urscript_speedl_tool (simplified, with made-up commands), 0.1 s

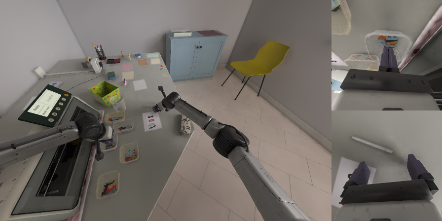R -34 538 536, -40 76 50, 76 -3 65, 94. L -293 511 269, -3 98 18, -99 -1 -15, 0. Base. Camera 561, 0 74 68, 100 0 0

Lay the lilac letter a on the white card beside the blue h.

right: speedl(in_tool([0.000, 0.000, 0.000, 0.00, 0.00, 0.00]), a=5)
right: rq_move(0)
left: speedl(in_tool([-0.017, -0.006, -0.063, 0.07, 0.25, 0.58]), a=5)
left: rq_move(252)
set_base([0.000, 0.000, 0.00])
